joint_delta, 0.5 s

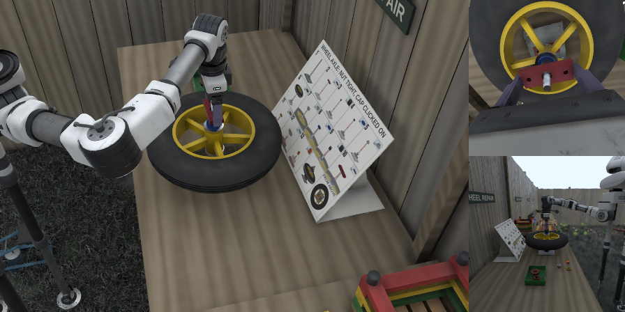R joints 52 101 -80 106 -76 96 -126, 712 24 1021, 0 0 -100, -4 100 0, 90. Torso joints 640. Base. Camera 578 -919 1823, 14 69 -71, 98 -19 1

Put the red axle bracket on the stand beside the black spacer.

R501492490506489491502517 B500500500
